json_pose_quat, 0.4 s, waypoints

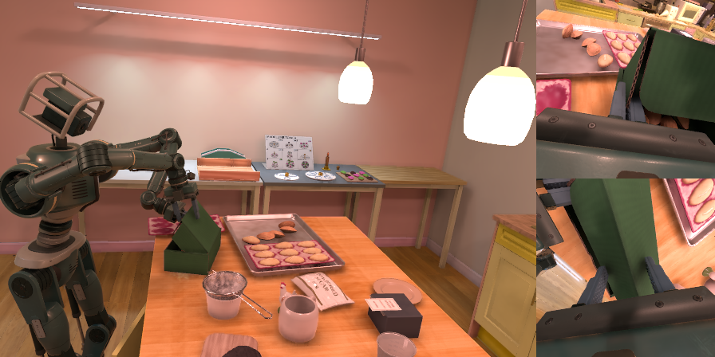R 524 -27 166, 28 0 -96, 96 0 28, 59. L 527 88 109, 96 2 -29, 2 -100 0, 3. Base. Camera 929 -1360 730, -9 96 -28, 99 12 8
{"right": {"position": [0.524, -0.027, 0.166], "rotation": [0.102, 0.701, 0.699, 0.099], "gripper": 0.059}, "left": {"position": [0.527, 0.088, 0.109], "rotation": [0.004, -0.803, -0.008, -0.596], "gripper": 0.003}, "base": [0.000, 0.000, 0.000]}

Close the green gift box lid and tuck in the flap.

{"right": {"position": [0.534, -0.028, 0.164], "rotation": [0.102, 0.682, 0.717, 0.104], "gripper": 0.056}, "left": {"position": [0.525, 0.086, 0.109], "rotation": [0.000, -0.801, -0.006, -0.599], "gripper": 0.006}}
